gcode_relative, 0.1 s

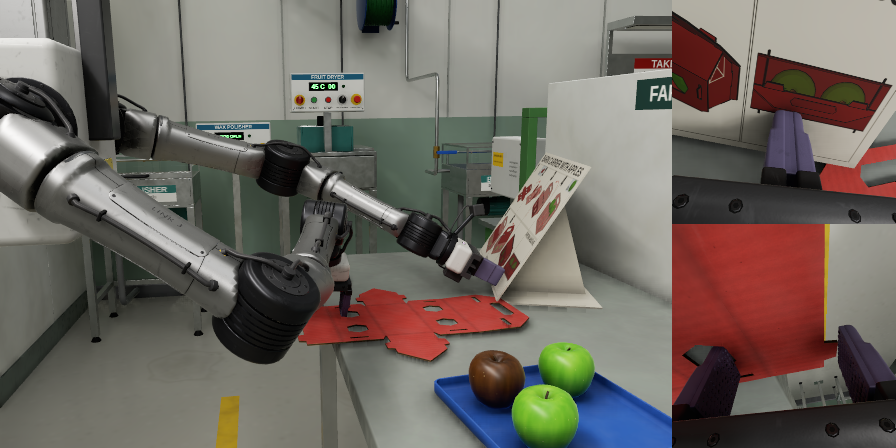R 442 45 870, -5 28 -96, -100 0 6, 84. L 812 118 891, 85 -22 -47, -25 -97 1, 0. Base. Camera 336 -967 1209, 14 97 -18, 99 -14 -2

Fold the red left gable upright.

T1 G91 G1 X0.0 Y-1.2 Z0.0 A0.0 B0.0 C0.0 S80.4
